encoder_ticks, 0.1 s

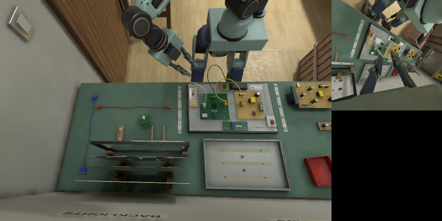R joints 58 22 10 95 16 91 -94, 326 -225 303, -6 56 -83, -66 60 45, 29. Torso joints 348. Base. Camera 725 -276 880, -36 -6 -93, -2 100 -5
2711,2299,2158,3134,2226,3086,977,29,348,0,0,2048

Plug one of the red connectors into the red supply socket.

2697,2304,2137,3116,2228,3093,1081,29,348,0,0,2048
